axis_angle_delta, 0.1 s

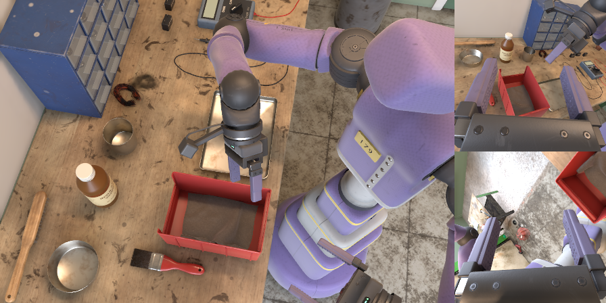R 337 -84 345, 31 57 -76, 0 -80 -60, 68. L 353 101 445, 35 -93 -7, -92 -36 14, 68. Camera 501 114 1110, -21 -32 -92, -83 56 -1

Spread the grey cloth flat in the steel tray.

right position: -0.3 2.1 -3.4; rotation: -0.51 0.86 0.00 9.5
left position: 0.0 0.0 0.0; rotation: -0.29 -0.69 -0.66 0.1
